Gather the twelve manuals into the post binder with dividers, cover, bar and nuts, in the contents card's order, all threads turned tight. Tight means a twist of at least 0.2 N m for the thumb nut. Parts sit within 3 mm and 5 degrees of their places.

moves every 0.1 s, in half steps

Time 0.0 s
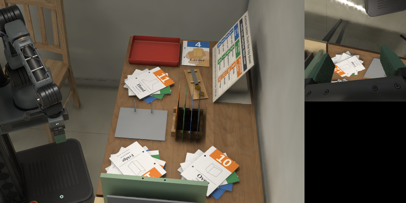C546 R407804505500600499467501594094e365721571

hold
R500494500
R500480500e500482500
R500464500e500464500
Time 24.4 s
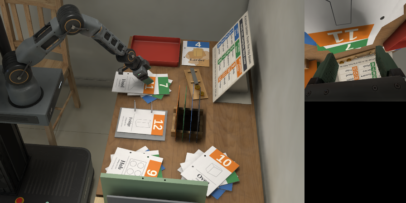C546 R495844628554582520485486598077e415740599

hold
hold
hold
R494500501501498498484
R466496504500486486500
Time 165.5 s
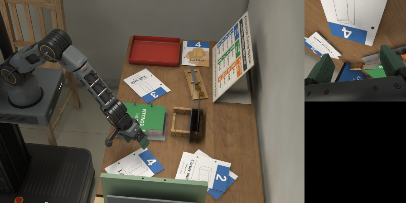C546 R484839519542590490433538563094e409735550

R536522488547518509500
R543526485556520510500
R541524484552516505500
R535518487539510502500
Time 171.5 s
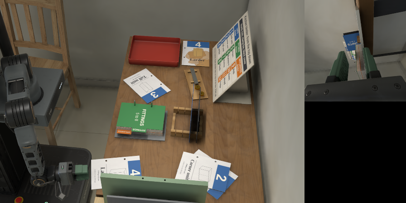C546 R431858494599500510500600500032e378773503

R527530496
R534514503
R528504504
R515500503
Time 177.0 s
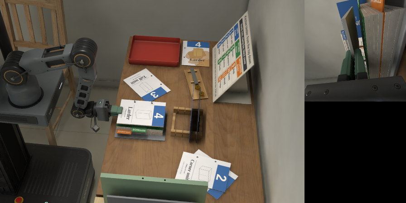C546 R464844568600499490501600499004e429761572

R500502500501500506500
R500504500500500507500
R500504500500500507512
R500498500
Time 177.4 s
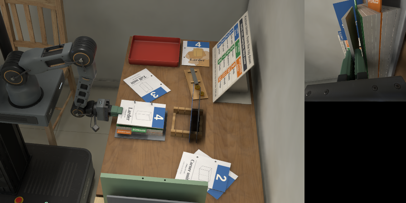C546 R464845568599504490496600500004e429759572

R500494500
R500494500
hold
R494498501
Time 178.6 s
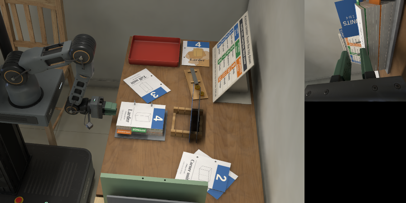C546 R457842571599505491495600500026e428757575

R511464538526488505511
R517470544546486513500
R522480540561488523508
R527488539566492531500
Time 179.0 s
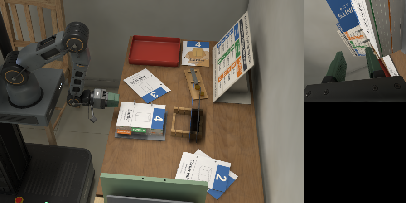C546 R461836579599515503485594530045e422744578

R529494540568496535508
R532498542566502538500
R535500542564506541509
R537500543560508543500
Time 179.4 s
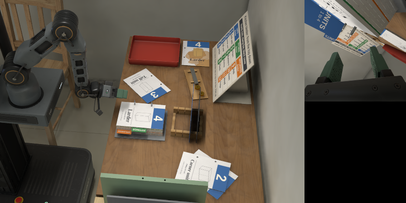C546 R468835588592537515463562569061e412732580

R537500543558514547510
R538500544553520551500
R537502545546526554511
R540502545541532555500
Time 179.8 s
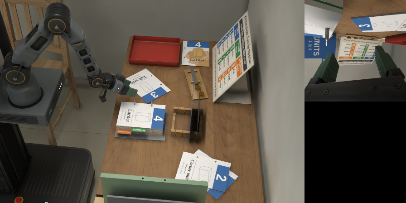C546 R476835597576560523461516591080e406726583

R542502546534540555512
R544504543524548551500
R541506536516550546504
R528508527510538533500
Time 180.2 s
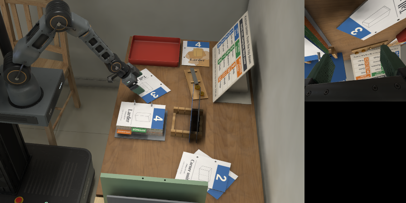C546 R485836606556581514493488599094e407728588

R514506511502524518500
R509504504497518508500
R512504503497516505500
R511506505498516506500
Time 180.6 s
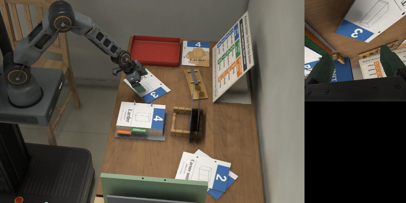C546 R488837608550586506509487599094e409730591

R509506504500516507500
R511504505500516507500
R511504505500514507500
R513508506499520509500
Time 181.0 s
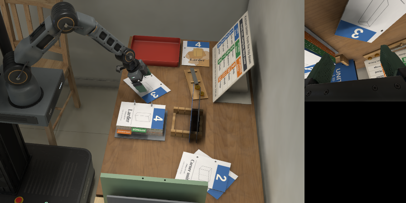C546 R491838609545589501521488597094e411733593

R525516506493540510500
R537522509490560512500
R540524509487566509500
R536522507486560503500
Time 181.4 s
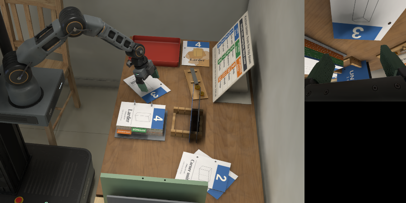C546 R497842611535592480556497583094e417743599

R530520505487550499500
R526516505489538495500
R521512504493524493500
R517510504496512495500
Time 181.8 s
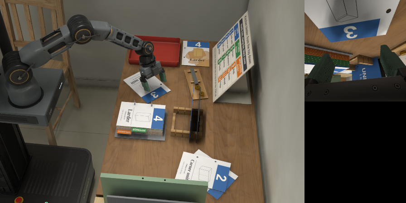C546 R503846612528589463578501562094e422756604

R509506501499506497500
hold
R500500500
hold
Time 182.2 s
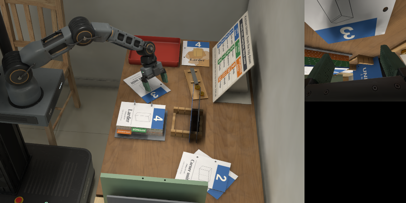C546 R504847612528588462580500560094e423758604

R501502498
R505506492
R514514483
R528528468
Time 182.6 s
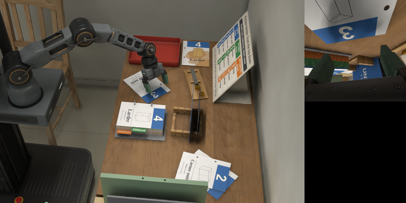C546 R506848611528588462580500560094e424759604

R534538458500498500500
R530544460
R522540474
R507530493
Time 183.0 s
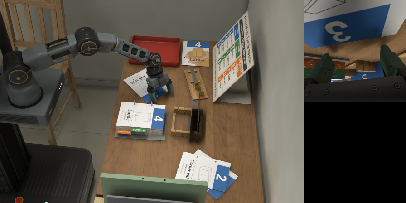C546 R512857603528588463579500561094e428769600

R496518509500498500500
R490506527500488500500
R488502540500474500500
R490500553500462500500
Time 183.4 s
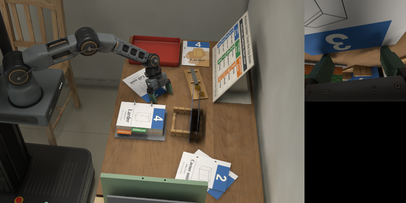C546 R510859608532588465573500568094e427768602

R488500559500454500500
R485500560500452500500
R483500556500454500500
R483500549500460500500
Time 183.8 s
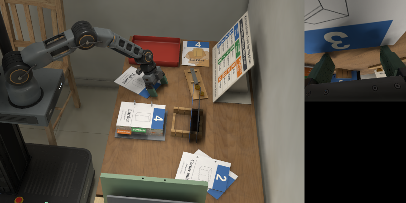C546 R508859620542588478546500589094e425763606

R481500540502466501500
R483500527502476501500
R486498515500488500500
R496488507500496500500
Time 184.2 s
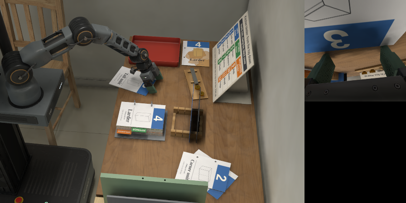C546 R504859626545588486530500595094e423760607

R496476502502496501492
R481464504511486502500
R457458511519472500478
R432458520527454491500
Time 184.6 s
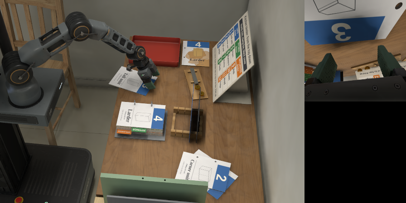C546 R499852628545589497519493598080e419750605

R422464526527450484500
R447478516518468488500
hold
R496504502
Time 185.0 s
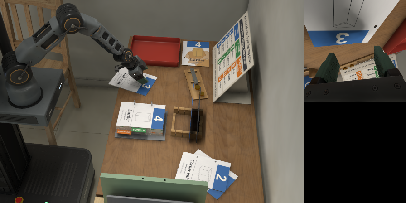C546 R489847631550584520494480598072e414740601

R497502501500498500500
R497500501
R500502500500500500486
R491500506502496497500
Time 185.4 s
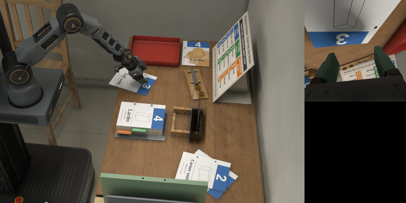C546 R489847631550584520494480598072e414740601

R480498509499492490500
R476498508495490485500e486488507
R473498509493490481500
R474502507491488477500
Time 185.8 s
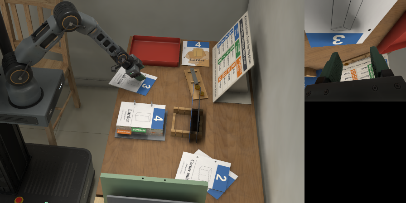C546 R485846634555580524485481597058e411737602

R468510505491488480500
R473498509495488482500
R462496514487484475490
R446496520472478463500
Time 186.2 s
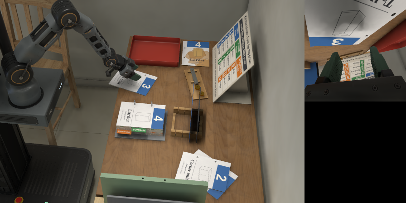C546 R478846636565572525473491596058e409736605

R437496521456476455481
R439496518447478454500
R443496515440482457486
R445496515436486459500
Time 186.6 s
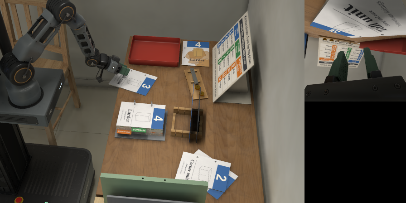C546 R465845640583555513463537585032e403738616

R451496513436490463500
R454496513435494465500
R455496514433498467500
R454500513431502470500
